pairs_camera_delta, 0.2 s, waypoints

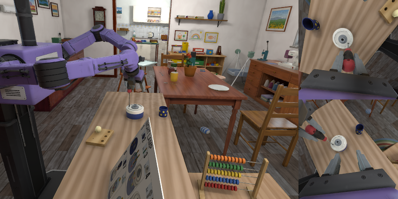R -59 -61 996, 17 58 80, 93 17 -32, 50. L -122 -95 1135, -4 93 37, -95 8 -32, 31. Base. Camera 1328, 5 -93 -37

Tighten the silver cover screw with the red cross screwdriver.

R: position x=+0 y=+1 z=+0 | L: position x=+0 y=+6 z=+4 rotation rx=+0.0 ry=+0.2 rz=+0.0 grip=-10 | base forward=+0 left=+0 turn_left=+0.0
